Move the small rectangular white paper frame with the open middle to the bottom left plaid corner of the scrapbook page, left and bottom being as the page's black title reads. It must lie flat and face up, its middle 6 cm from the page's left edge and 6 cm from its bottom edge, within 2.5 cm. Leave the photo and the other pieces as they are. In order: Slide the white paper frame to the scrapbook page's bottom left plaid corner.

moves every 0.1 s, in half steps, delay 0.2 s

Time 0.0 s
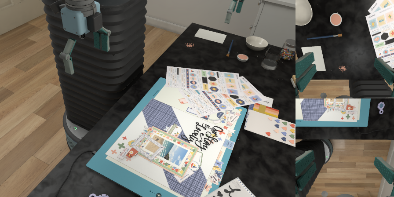C543 R466599394500600500451500413120e413527419 L598619514500600500451500413120e547577542

hold
R499500497
R499500487497500498500
R495500471493502493500
R489502450489504488500
R485506431486508484500
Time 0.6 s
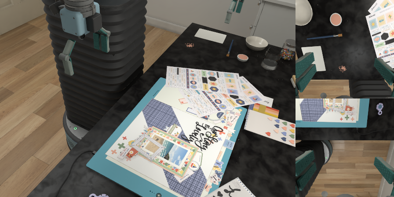C543 R466599393501600499451499413120e413527419 L598619514500600500451500413120e547577542

R480516419484510485500
R481530414484514485500
R487546416482518487500e491626492
R498562425486520489500
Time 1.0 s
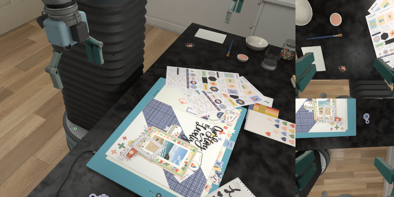C543 R462601378512599490446498416120e406541417 L598619514500600500451500413120e547577542

R515576443493518493500
R539588465498516496500
R564590489503514499500
R586582510505508503500
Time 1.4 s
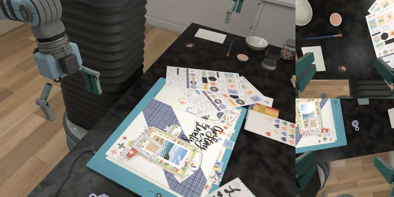C543 R463614365519597484436499423120e409568416 L597619514500600500451500413120e547577542

R602568529508502505500
R609550545509498508500
R609534552508494510500
R596516551506492509500
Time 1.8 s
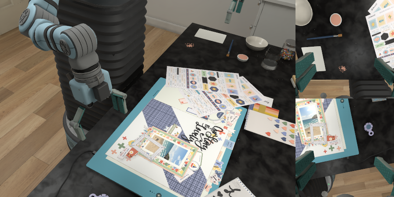C543 R481630367517598490433504426120e431588418 L598619514500600500451500413120e547577542

R577506546506492506500
R552500533502494504500
R530500519501496503500
R512500507
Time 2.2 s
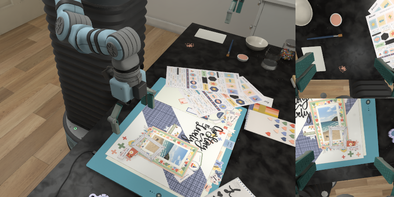C543 R499634377511599496437504423120e453592423 L598619514500600500451500413120e547577542

hold
hold
R516518486493500489464
R533536474485500479460
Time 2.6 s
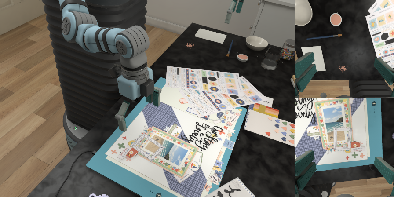C543 R501634379510599496438503422120e457592425 L598619514500600500451500413120e547577542

R540546466479502473460
R541544465479502470460
R540542466479502470460
R540546466478502472460
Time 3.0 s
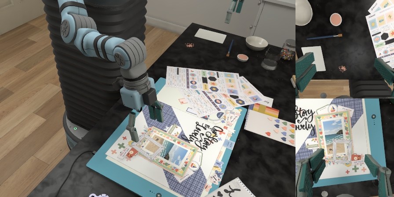C543 R508641374523596486437504422077e456595426 L598619514500600500451500413120e547577542

R539546468478502474460
R537548471482502477466
R527542477486502484500
R517532485
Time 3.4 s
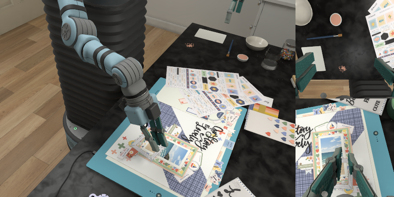C543 R516651367540588474437505422007e455598428 L598619514500600500451500413120e547577542

R509522494
R504514498
hold
R500502500
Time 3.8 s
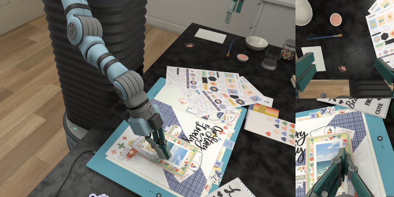C543 R519657364544585470437505422000e459597429 L598619514500600500451500413120e547577542

hold
hold
R500502500
R500504500
hold
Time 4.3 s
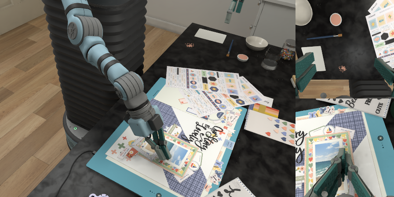C543 R519658364544585470437505422000e459597429 L598619514500600500451500413120e547577542

hold
hold
R499502502
R500504500
R500504500
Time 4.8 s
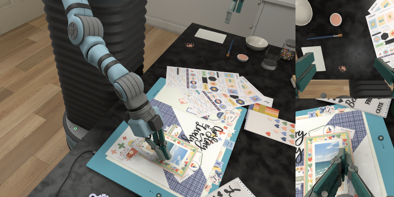C543 R519658364544585470437505422000e460597429 L598619514500600500451500413120e547577542

hold
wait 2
R500502500
R500504500
hold
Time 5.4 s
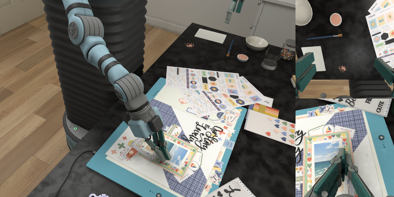C543 R519659364544585470437505422000e460597429 L598619514500600500451500413120e547577542

hold
hold
R499502502
R499504502
hold
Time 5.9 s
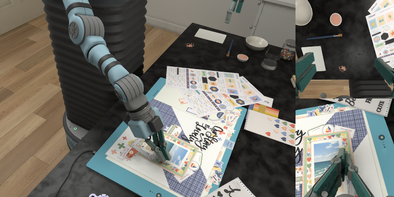C543 R519659364544584470437505422000e461596429 L598619514500600500451500413120e547577542

R500506500
L500500500
hold
hold
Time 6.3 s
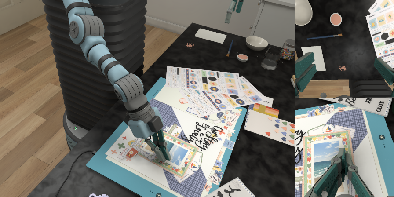C543 R519660364544584469437505422000e461596429 L598619514500600500451500413120e547577542

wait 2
R499502502
R496502502
R495502504
R494502506
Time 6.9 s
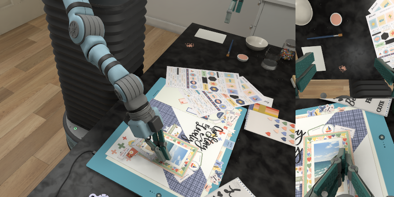C543 R519659364544584469437505422000e460596429 L598619514500600500451500413120e547577542

R493502507
R492502509
R492502509
R492502509
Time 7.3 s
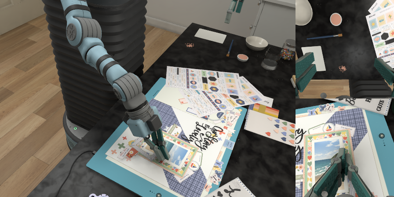C543 R518659365544584469437505422000e458599430 L598619514500600500451500413120e547577542

R491502511
R490502512
R488502511
R488502511
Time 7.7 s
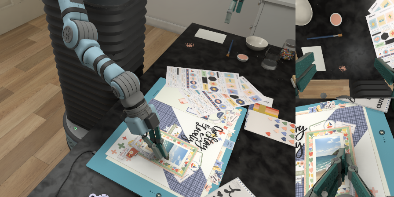C543 R517659367544584469437505422000e454602431 L598619514500600500451500413120e547577542

R488502511
R491502511
R490502512
R488502511
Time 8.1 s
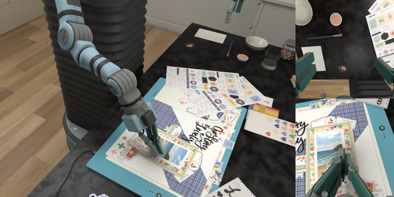C543 R515659369544584469437505423000e450605432 L598619514500600500451500413120e547577542

R488502511
R489502510
R493502507
hold
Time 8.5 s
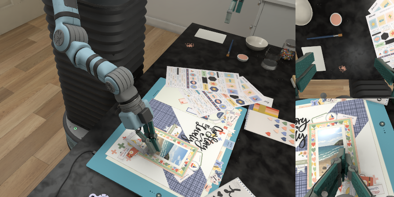C543 R512659372544584469437505422000e446607433 L598619514500600500451500413120e547577542

hold
hold
hold
hold
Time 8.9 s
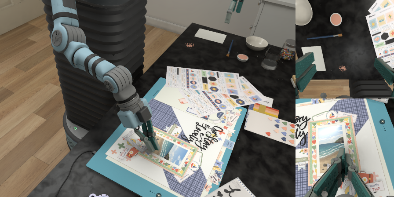C543 R512660373544584469437505422000e445607434 L598619514500600500451500413120e547577542

hold
hold
hold
hold
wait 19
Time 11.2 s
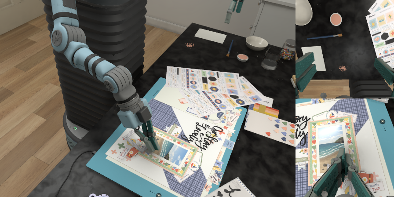C543 R512660373544584470437505422000e445607434 L598619514500600500451500413120e547577542

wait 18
R496500502
R494500506
R493502507
R493502507
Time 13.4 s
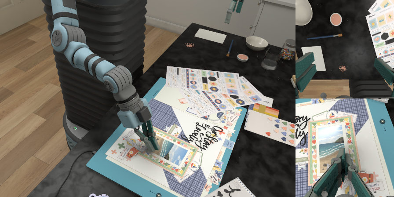C543 R511659373544585470437505422000e445607434 L598619514500600500451500413120e547577542

R492502509
R493502512
R491502514
R490502512
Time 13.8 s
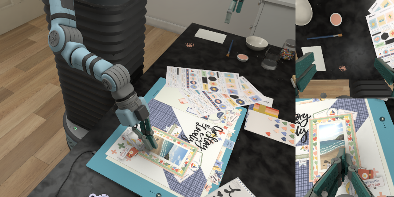C543 R510659374544584469437505422000e442608434 L598619514500600500451500413120e547577542

R489502510
R491502511
R490502512
R490502512
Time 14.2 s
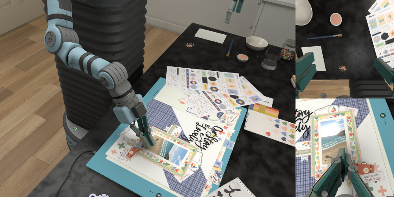C543 R508659377544584469437505423000e438610435 L598619514500600500451500413120e547577542

R491502511
R492502509
R492502509
R495502508
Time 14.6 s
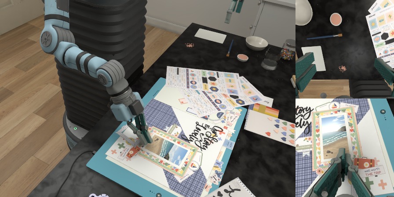C543 R506659379544584469437505422000e435610436 L598619514500600500451500413120e547577542

R497500505
R499498502
R501494498
R500488500502500501500
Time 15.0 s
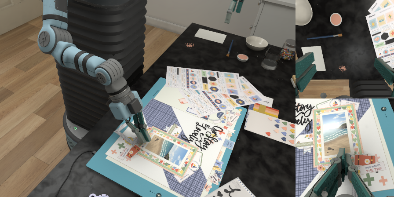C543 R505660381544584469437505422000e433611437 L598619514500600500451500413120e547577542

R487478513506502506500
R473474528510506511500
R460480541515508514500
R454490547517508518500
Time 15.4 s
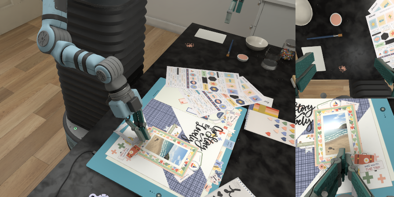C543 R504657382542586471436505423000e432610436 L598619514500600500451500413120e547577542

R460498541515506517500
R472500530513506513500
R485500516
hold
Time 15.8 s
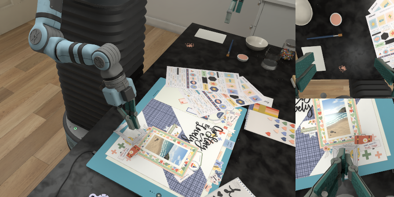C543 R496654390532592477432505427000e427609435 L598619514500600500451500413120e547577542

hold
R500500500502500501500
hold
hold
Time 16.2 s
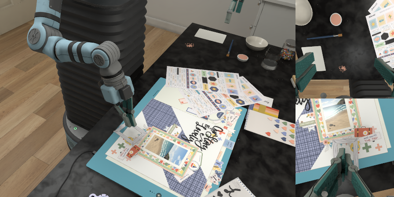C543 R494654392529594479431506428000e426609435 L598619514500600500451500413120e547577542

R499508502500496500500
R499516502500492500500
R497522501500490500500
R497520501500492500500
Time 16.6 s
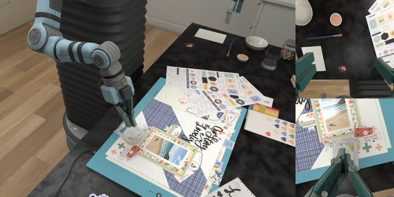C543 R494655392528594480431506428000e427609435 L598619514500600500451500413120e547577542

R499518502500494500500
R499514502
R499508502
R500506500
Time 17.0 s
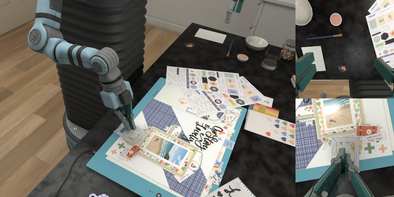C543 R493659392529594482436506424000e427610436 L598619514500600500451500413120e547577542

R500504500
hold
hold
R498502503
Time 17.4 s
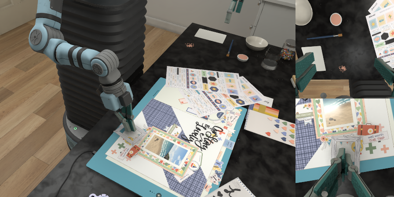C543 R493661393530594482436506424000e427610436 L598619514500600500451500413120e547577542

R496502507
R495502508
R495502508
R495502508
R493502507
